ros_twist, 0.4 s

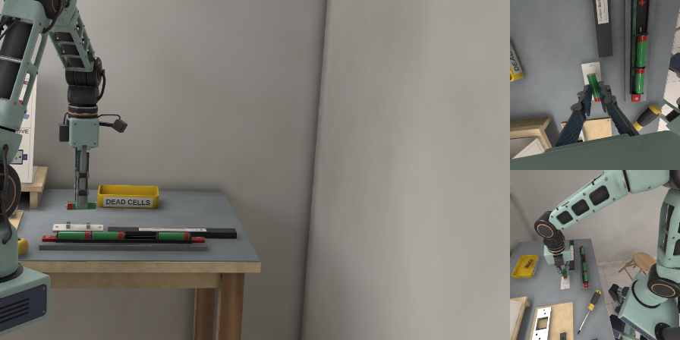R 441 169 76, 0 0 -100, -63 -78 0, 17. Base. Camera -875 -1145 566, 82 53 -22, 56 -83 6

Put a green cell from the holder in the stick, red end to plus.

twist: {linear: {x: 0.005, y: -0.098, z: 0.013}, angular: {x: 0.01, y: -0.01, z: 1.74}}
gripper: {position: 0.000}
cmd_vel: {linear: {x: 0.000, y: 0.000}, angular: {z: 0.000}}
